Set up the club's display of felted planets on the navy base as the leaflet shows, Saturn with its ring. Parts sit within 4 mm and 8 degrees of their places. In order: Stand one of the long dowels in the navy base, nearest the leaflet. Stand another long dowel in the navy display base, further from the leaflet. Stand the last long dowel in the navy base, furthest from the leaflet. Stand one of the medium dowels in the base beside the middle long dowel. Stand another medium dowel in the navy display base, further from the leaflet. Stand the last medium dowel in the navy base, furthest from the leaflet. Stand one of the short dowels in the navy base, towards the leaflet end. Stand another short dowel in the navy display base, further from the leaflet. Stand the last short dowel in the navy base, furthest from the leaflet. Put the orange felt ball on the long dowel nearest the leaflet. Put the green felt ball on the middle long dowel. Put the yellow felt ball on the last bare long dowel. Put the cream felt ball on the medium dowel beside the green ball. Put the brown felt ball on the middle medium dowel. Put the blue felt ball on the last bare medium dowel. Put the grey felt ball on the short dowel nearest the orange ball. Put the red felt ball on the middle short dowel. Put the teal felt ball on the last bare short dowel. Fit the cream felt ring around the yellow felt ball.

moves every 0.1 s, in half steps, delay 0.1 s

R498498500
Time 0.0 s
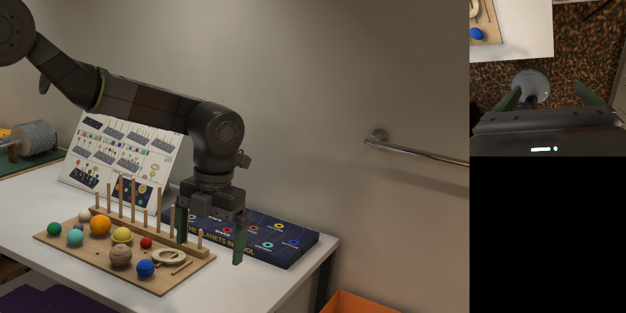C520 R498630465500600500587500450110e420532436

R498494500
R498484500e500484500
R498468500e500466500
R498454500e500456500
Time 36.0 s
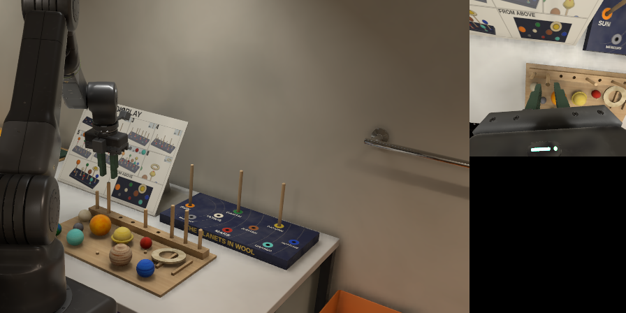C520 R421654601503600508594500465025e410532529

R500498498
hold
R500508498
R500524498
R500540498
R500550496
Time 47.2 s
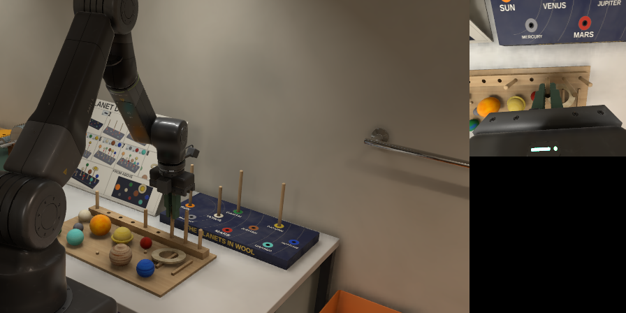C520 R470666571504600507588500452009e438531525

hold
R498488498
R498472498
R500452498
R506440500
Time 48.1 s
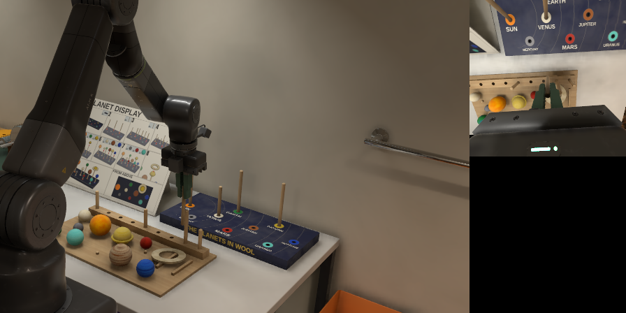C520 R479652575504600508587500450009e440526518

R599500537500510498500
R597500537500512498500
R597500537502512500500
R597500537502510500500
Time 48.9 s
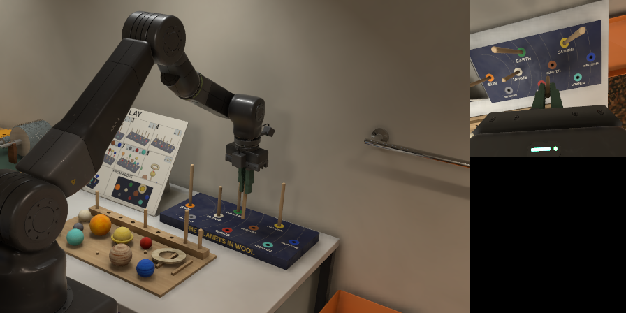C520 R519654592505600507579500438009e461545529

R532524512
R514522506
R502512500
hold
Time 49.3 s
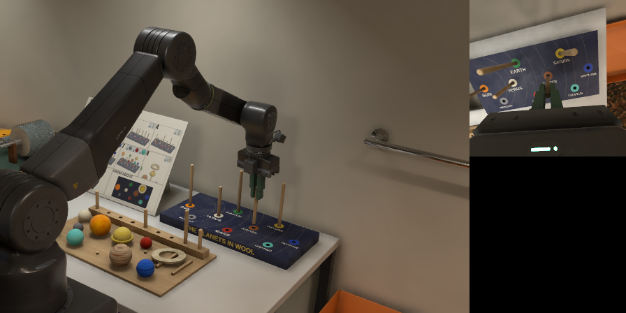C520 R526659594505600507578500438009e467553532

hold
R498498500
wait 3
R498498500
hold
hold
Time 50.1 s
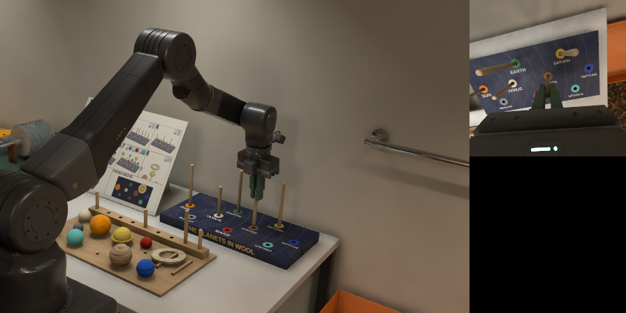C520 R525659594505600507578500438009e467554532

hold
R500500498
R500506498
R500510498
R498510498
R498510498
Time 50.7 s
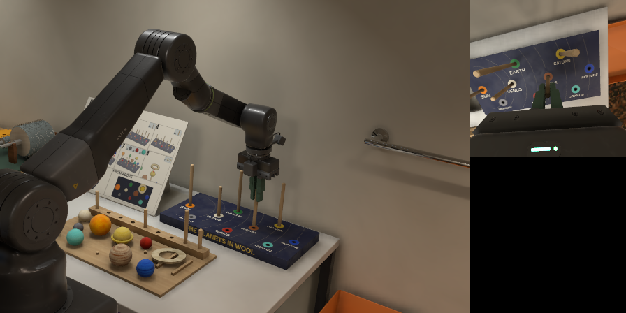C520 R526660594505600507578500438009e467554533

R498510498
R498510498
R498510498
R498510498
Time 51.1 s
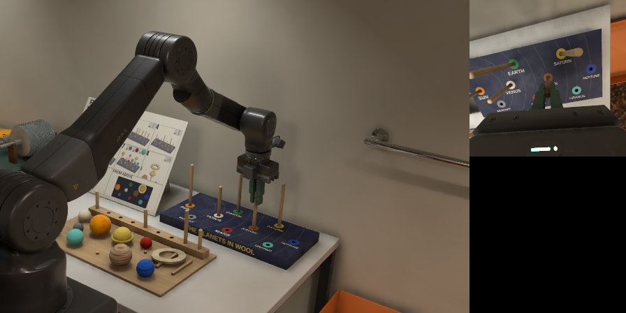C520 R525663594505600507578500438009e467555533

R500510498
R500510498
R500510500
R498510500
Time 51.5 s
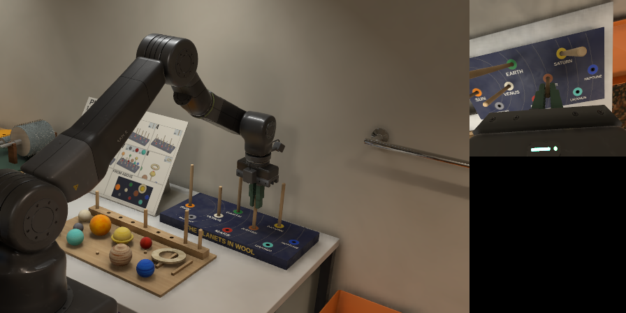C520 R526666594505600507578500438009e468557534

R498508498
hold
hold
hold
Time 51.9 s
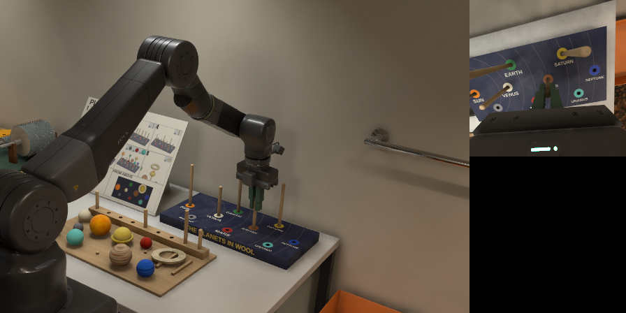C520 R526667594505600507578501438009e468558534

hold
hold
hold
hold
R500500496500502500513
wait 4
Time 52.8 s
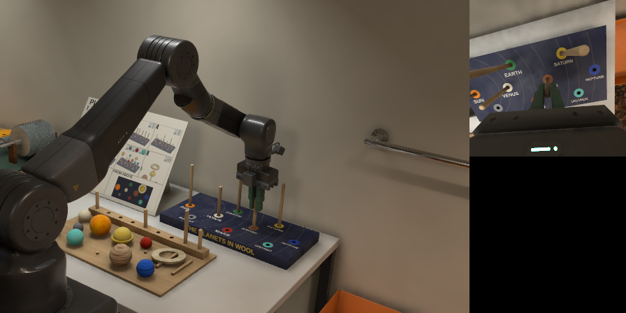C520 R526667594505600508578501437022e468558534

R498498500
R498492500
R498480500
R498462498
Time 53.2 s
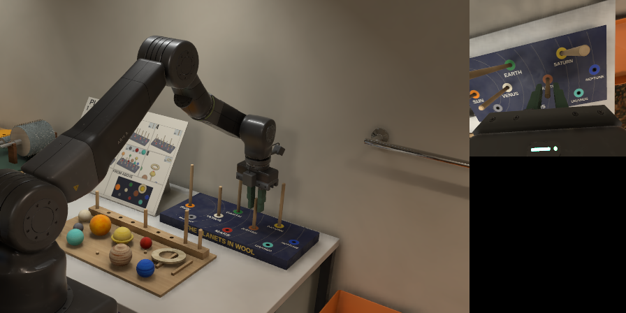C520 R526667594505600507578501437022e468558534

R498442498
R486432490500498498503
R454440471500496500500
R423454453500494500500
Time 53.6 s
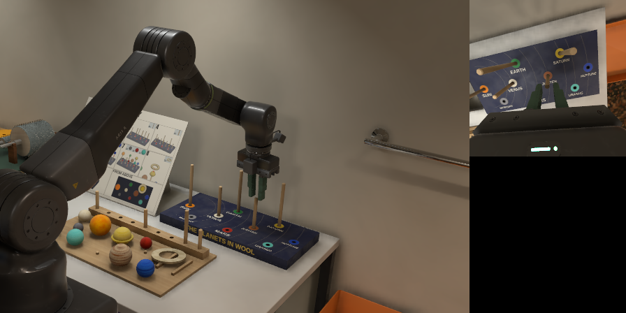C520 R525656593505600507578500438022e466551531

R409472443498492500500
R405484439498490500500
R403490439500490500500
R403490439500490500500
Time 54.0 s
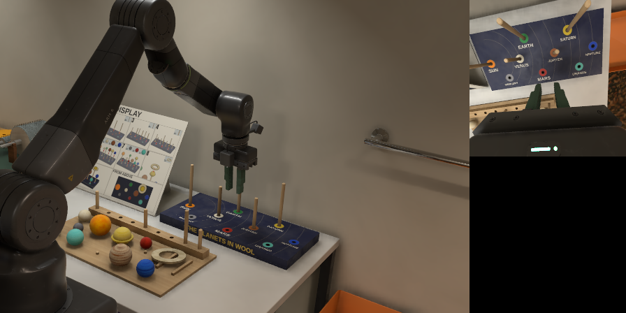C520 R505650581505600507582500443025e452532520

R405492441498490500500
R413498445498492502500
R429510455500494502500
R448518467
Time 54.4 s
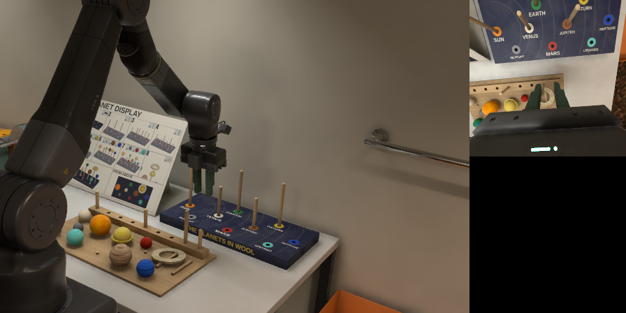C520 R487649570505600507585500448025e444524514

R470524480
R486522488
hold
hold
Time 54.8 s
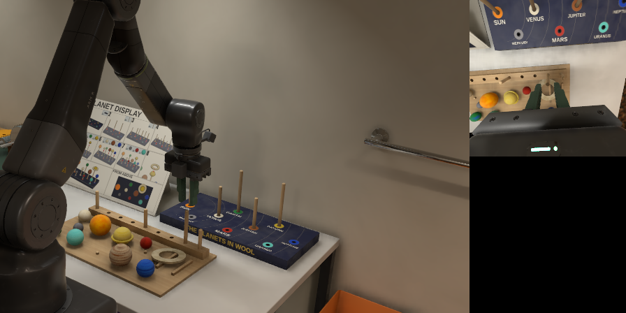C520 R480653565504600508586500449025e441523514

hold
hold
hold
R500516500
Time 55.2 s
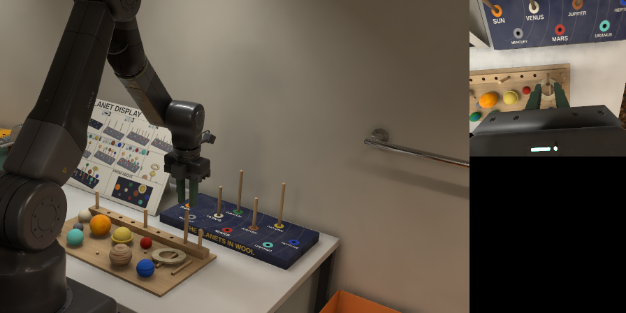C520 R480654565504600508586500449025e441523514

R500532500
R500546500
R500550498
R498542496
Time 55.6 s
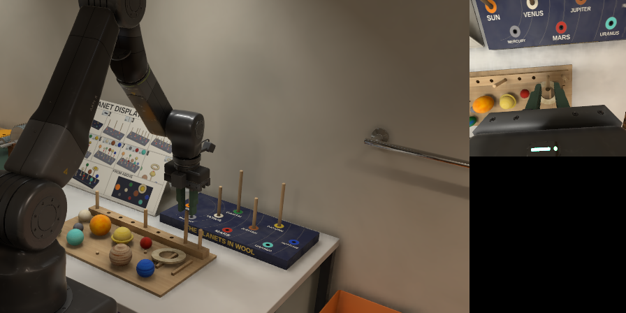C520 R480661566504600508586500449025e443527518

R498528498
R500514498
hold
hold
